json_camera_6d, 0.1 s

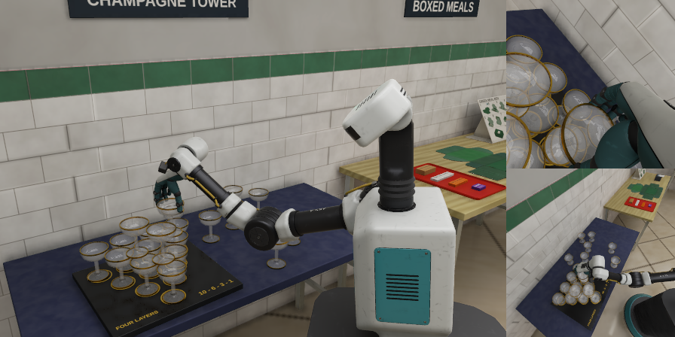R -267 116 1382, 0 94 33, -79 -20 57, 79, tips 14 1 125, 21 94 126, 4 96 125, -13 92 121, -28 93 108. Base. Camera 825, 0 -94 -33
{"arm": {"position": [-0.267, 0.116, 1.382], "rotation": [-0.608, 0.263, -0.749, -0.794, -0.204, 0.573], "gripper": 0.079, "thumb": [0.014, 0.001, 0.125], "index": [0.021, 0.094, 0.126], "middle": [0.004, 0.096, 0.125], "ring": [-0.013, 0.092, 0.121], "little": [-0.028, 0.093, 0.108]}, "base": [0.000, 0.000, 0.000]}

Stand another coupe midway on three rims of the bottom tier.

{"arm": {"position": [-0.269, 0.117, 1.381], "rotation": [-0.605, 0.263, -0.752, -0.796, -0.203, 0.570], "gripper": 0.064, "thumb": [0.014, 0.029, 0.124], "index": [0.021, 0.081, 0.127], "middle": [0.004, 0.085, 0.125], "ring": [-0.012, 0.087, 0.122], "little": [-0.028, 0.093, 0.108]}, "base": [0.000, 0.000, 0.000]}
